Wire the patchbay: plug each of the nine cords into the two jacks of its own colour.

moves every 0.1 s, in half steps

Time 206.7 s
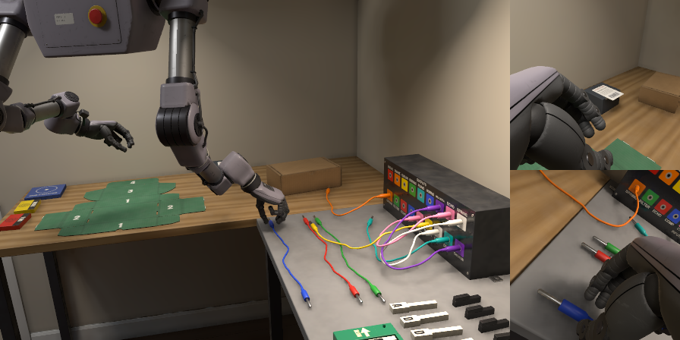C517 R504642580500600509599498516021t515529625i522565625m505565626r489540566l473537559e453551509 L387586620566575494468521408022t515472624i522435625m505434625r489460566l473462559e331540524

R500522500
R500516500
hold
hold
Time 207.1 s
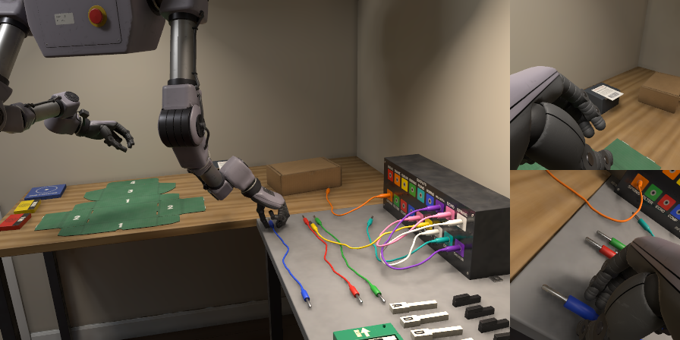C517 R504646581500600509599498515021t515528625i522565625m505564625r489540566l473537559e454552511 L387586620566575494468521408022t515472624i522435625m505434625r489460566l473462559e331540524

Rt500505500i500496500m500497500
Rt500506500i500495500m500496500
Ri500495500m500495500
Rt501507499i499495500m500495500
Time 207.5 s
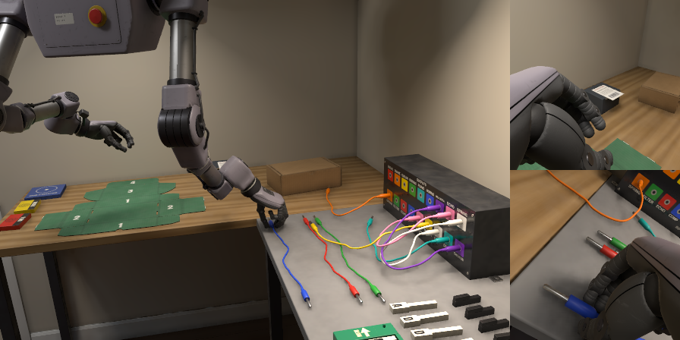C517 R504645581500600509599499515016t514530625i522561625m505560625r489540566l473537559e454551511 L387586620566575494468521408022t515472624i522435625m505434625r489460566l473462559e330540524

R501506498t501508499i499495500m500495500
Ri499494500m500495500
Rt500502499i500499499m500496500
Rt501504499i500497499m500499500
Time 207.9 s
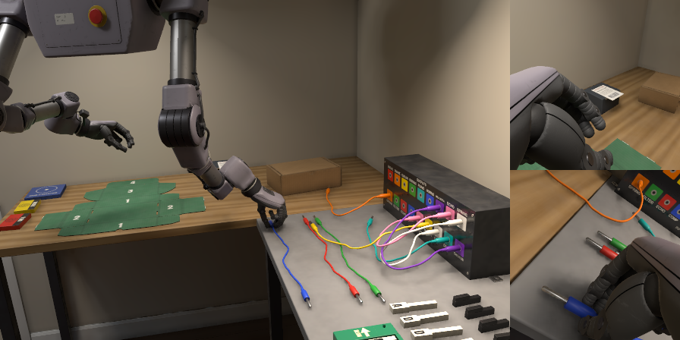C517 R504646581500600509599499515010t514531625i521557626m505555625r489540566l473537559e454552511 L387586620566575494468521408022t515472624i522435625m505434625r489460566l473462559e330540524

Rt502518494i499491496m500495497r500500499l500500499
Rt504531487i499485494m500490494r500500497l500500497
Rt505540481i498481492m500485491
Rt505537482r500500497
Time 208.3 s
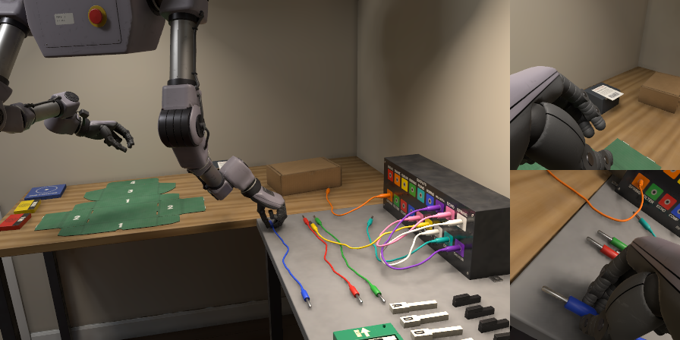C517 R504646581500600509599499515006t514534624i521556625m505554624r489540563l473538557e454552511 L387586620566575494468521408022t515472624i522435625m505434625r489460566l473462559e330540524

Rr500500497l500500498
Ri498480491l500500498
Rr500500497l500500498
Rr500501497l500501498
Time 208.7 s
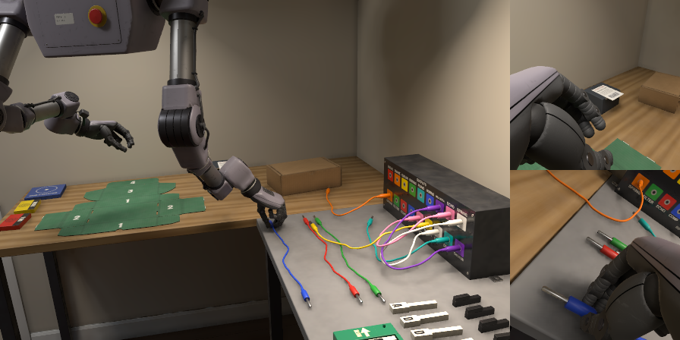C517 R504646581500600509599499515006t514535624i521556626m505555624r489540560l473537555e454552511 L387586620566575494468521408022t515472624i522435625m505434625r489460566l473462559e330540524

hold
R501500498r500501498l500501498
R501494498
R501482498
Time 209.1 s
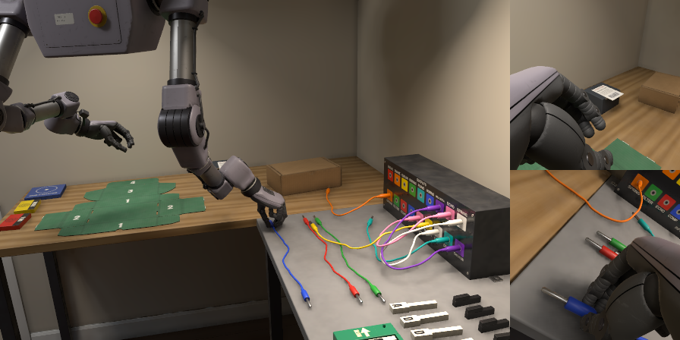C517 R504645581500600509599499515006t514535624i521556626m505555624r488541557l473539552e454551511 L387586620566575494468521408022t515472624i522435625m505434625r489460566l473462559e331540524

R501464498r500501499l500501499
R506446499500502500500
R511434498500508500500
R525424493500520500500
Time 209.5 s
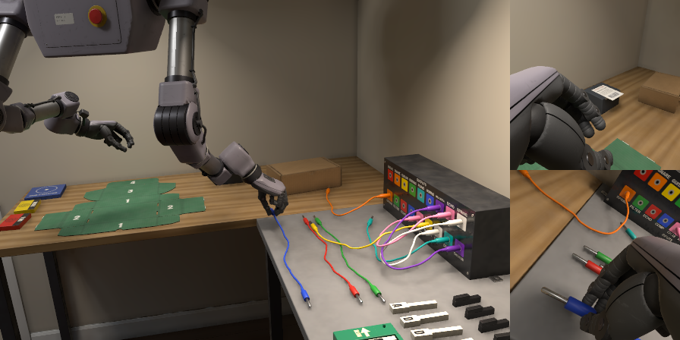C517 R505635580500600509599499513006t514535624i521556626m505555624r488542557l472540551e453549507 L387586620566575494468521408022t515472624i522435625m505434625r489460566l473462559e330540524

R538420488500534500500
R556420481500546500500
R571428477498554499500
R580440474498558499500
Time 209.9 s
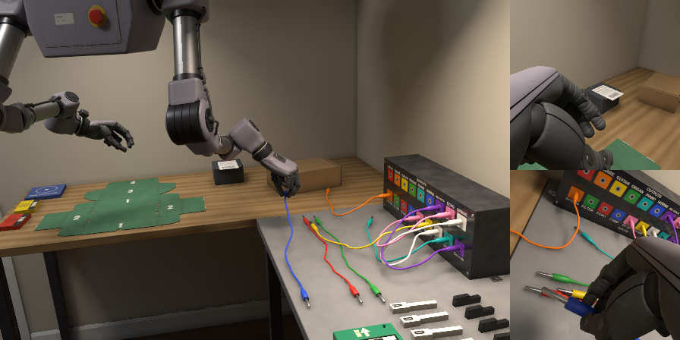C517 R518617576503600509598499478006t514535624i521556626m505555624r488542557l472540551e460548504 L387586620566575494468521408022t515472624i522435625m505434625r489460566l473462559e330540524

R587452474500558500500
R579464476499550502500
R557478482497536500500
R534488490498522499500
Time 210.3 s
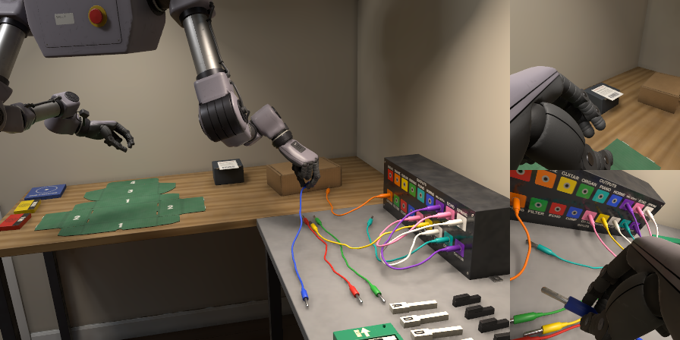C517 R532611572505600507586500449006t514535624i521556626m505555624r488542557l472540551e478547505 L388586620566575494468521408022t515472624i522435625m505434625r489460566l473462559e330540524

hold
R504500498
Rt507536483r500501499l500501499
hold
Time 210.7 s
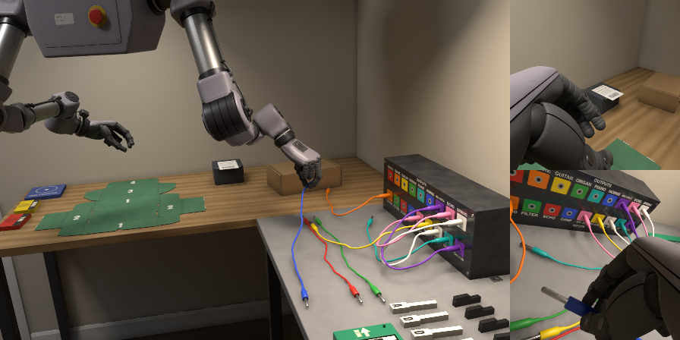C517 R533611571505600507585499447006t514535624i521556626m505555624r488543556l472540551e480546506 L387586620566575494468521408022t515472624i522435625m505434625r489460566l473462559e330540524

B503497496
B512489485
B524478469
B535469455
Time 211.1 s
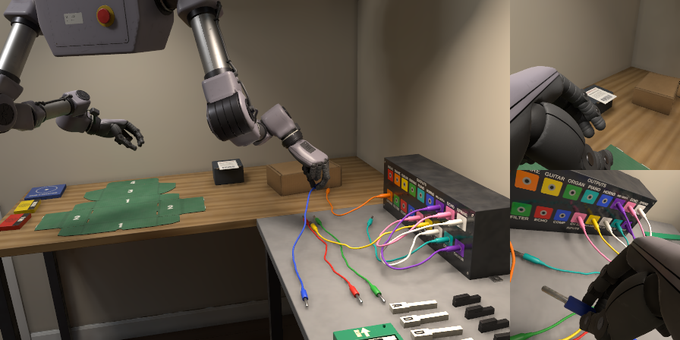C517 R541611568506600507582499442006t515535624i521557626m505555624r488543556l472541551e484546506 L399586626566575490462521410022t515472624i522435625m505434625r489460566l473462559e335540530

B540464449
B539464450
B533469456
B523479469
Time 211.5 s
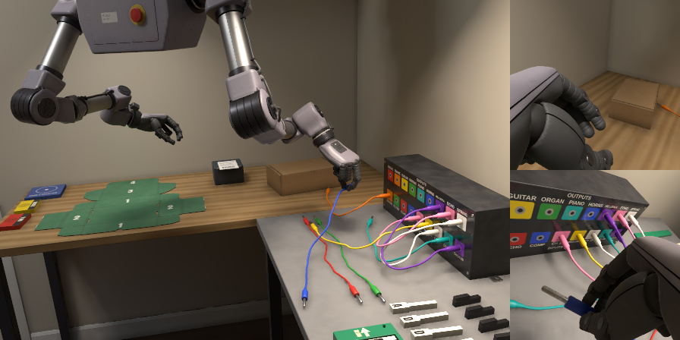C517 R561610560507600506573499432006t515535624i521557626m505555624r488543556l472541551e495546506 L428586637564575481450521416022t515472624i522435625m505434625r489460566l473462559e351540551

B510491486
hold
hold
hold
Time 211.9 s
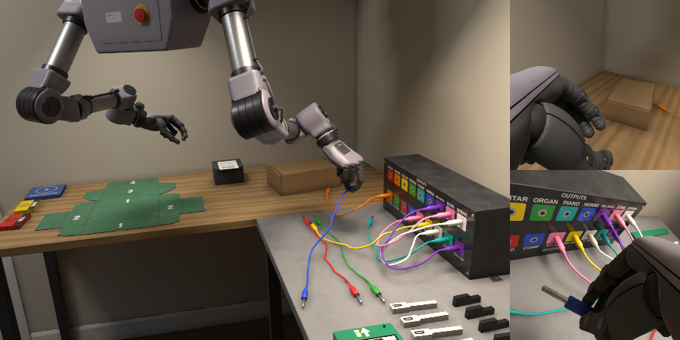C517 R562611559507600506572499431006t515535624i521557626m505555624r488543556l472541551e497546506 L429586637563575480449521417022t515472624i522435625m505434625r489460566l473462559e354540555

hold
hold
hold
R507496499500504500500
R516492498500512500500
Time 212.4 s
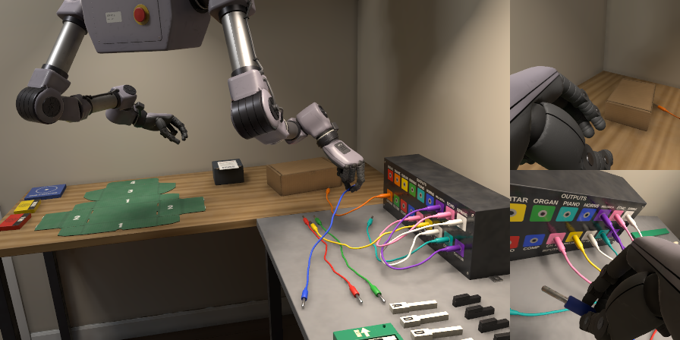C517 R562611559507600506572499431006t515535624i521557626m505555624r488543556l472541551e497546506 L430586637564575480449521417022t515472624i522435625m505434625r489460566l473462559e354540555

R537492496500524500500
R551500494500536500500
R562522492500548500500
R561548494500554500500
